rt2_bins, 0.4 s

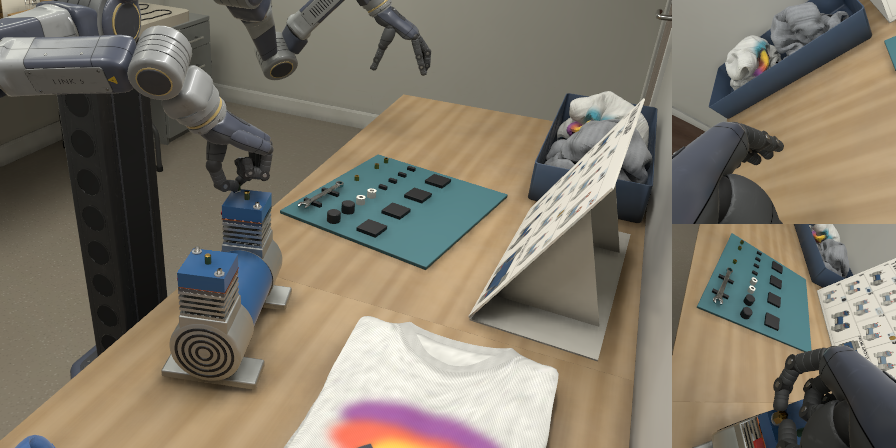R 385 -299 977, 0 0 -100, 50 86 -1, 0, tips 12 36 107, 25 53 108, 6 44 70, -10 40 63, -22 40 57. L 374 447 975, 0 0 -100, -97 -26 0, 96, tips 15 12 123, 21 -106 124, 4 -106 125, -13 -107 122, -28 -104 102. Base. Camera 857 -1070 1425, -33 81 -49, 91 40 5

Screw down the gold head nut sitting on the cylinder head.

0 128 128 128 128 128 128 255 131 127 127 126 128 127 128 128 128 128 128 128 128 128 128 128 128 128 128 128 128 0 128 128 128 128 128 128 128 128 128 128 128 128 128 128 128 128 128 128
